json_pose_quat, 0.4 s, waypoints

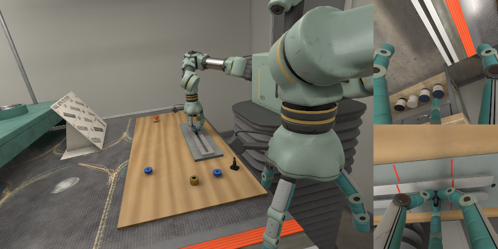R 356 -235 49, 0 -1 -100, -58 -81 1, 6, tips 0 -11 146, 10 6 146, -9 5 146. L 345 463 175, 0 0 -100, 0 -100 0, 142, tips 0 82 147, 71 -41 147, -71 -41 147. Base. Camera 530 668 436, -14 -92 -36, -98 19 -12
{"right": {"position": [0.356, -0.235, 0.049], "rotation": [0.003, 0.952, -0.307, 0.000], "gripper": 0.006, "thumb": [0.000, -0.011, 0.146], "index": [0.010, 0.006, 0.146], "middle": [-0.009, 0.005, 0.146]}, "left": {"position": [0.345, 0.463, 0.175], "rotation": [0.002, -1.000, 0.000, 0.000], "gripper": 0.142, "thumb": [0.000, 0.082, 0.147], "index": [0.071, -0.041, 0.147], "middle": [-0.071, -0.041, 0.147]}, "base": [0.000, 0.000, 0.000]}

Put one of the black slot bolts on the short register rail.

{"right": {"position": [0.357, -0.134, 0.050], "rotation": [0.000, 0.952, -0.307, 0.000], "thumb": [0.000, 0.006, 0.136], "index": [-0.012, -0.008, 0.130], "middle": [0.012, -0.007, 0.131]}, "left": {"rotation": [0.001, -1.000, 0.000, 0.000]}}
